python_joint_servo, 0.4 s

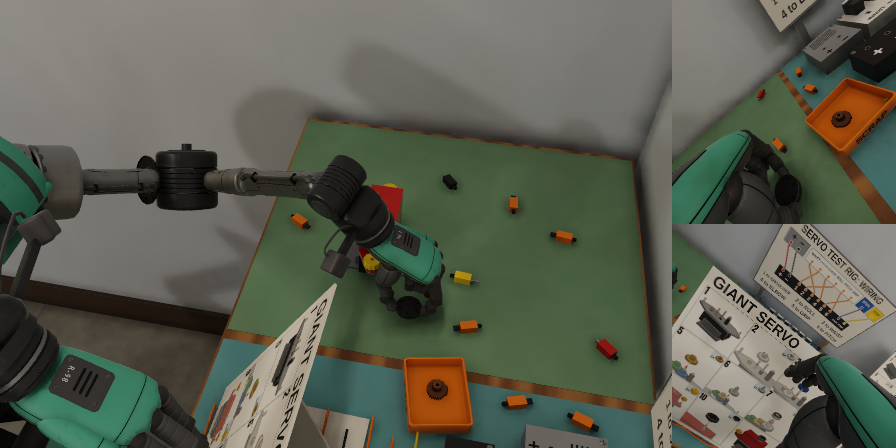R joints 121 38 -54 114 -103 115 -114, 486 -104 1053, 0 0 -100, 100 0 0, 96, tips 15 -12 123, 21 106 124, 4 106 125, -13 107 122, -28 104 102. L joints 75 41 -33 92 43 -87 26, 682 264 833, 0 0 -100, -100 -2 0, 17, tips 15 -23 124, 15 -67 125, 7 -44 64, -10 -41 57, -22 -41 52. Torso joints 97. Base. Camera 727 -357 1645, -16 67 -72, 98 22 -1
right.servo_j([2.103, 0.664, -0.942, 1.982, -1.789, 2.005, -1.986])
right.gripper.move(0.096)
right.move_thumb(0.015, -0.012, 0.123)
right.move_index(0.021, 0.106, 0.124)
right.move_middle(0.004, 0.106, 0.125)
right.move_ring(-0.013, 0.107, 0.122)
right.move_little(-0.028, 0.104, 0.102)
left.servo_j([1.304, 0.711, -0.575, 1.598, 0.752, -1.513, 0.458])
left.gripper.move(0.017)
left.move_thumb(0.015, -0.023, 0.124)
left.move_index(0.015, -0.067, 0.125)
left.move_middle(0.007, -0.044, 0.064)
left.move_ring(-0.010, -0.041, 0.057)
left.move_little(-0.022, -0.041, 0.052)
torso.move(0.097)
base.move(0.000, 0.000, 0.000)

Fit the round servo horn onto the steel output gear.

right.servo_j([2.101, 0.664, -0.943, 1.982, -1.790, 2.004, -1.986])
left.servo_j([1.426, 0.789, -0.509, 1.611, 0.870, -1.653, 0.394])
left.gripper.move(0.003)
left.move_thumb(0.016, -0.043, 0.119)
left.move_index(0.018, -0.048, 0.120)
left.move_middle(0.007, -0.045, 0.063)
left.move_ring(-0.010, -0.042, 0.056)
left.move_little(-0.021, -0.041, 0.051)
base.move(0.000, 0.000, 0.001)
